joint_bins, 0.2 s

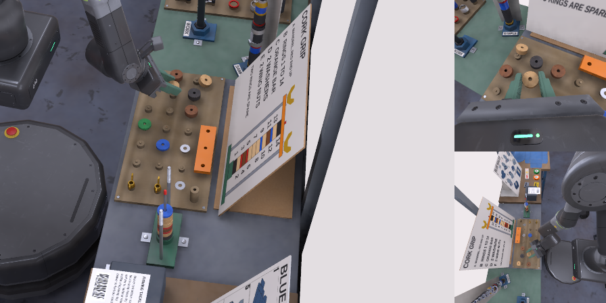R joints 18 54 111 111 38 20, 486 19 56, 58 41 -71, 58 -82 0, 31. Torso joints 485. Base. Camera 753 -1185 1402, -6 61 -79, 98 18 7

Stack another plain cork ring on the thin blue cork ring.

139 110 123 92 123 166 61 128 128 128 128
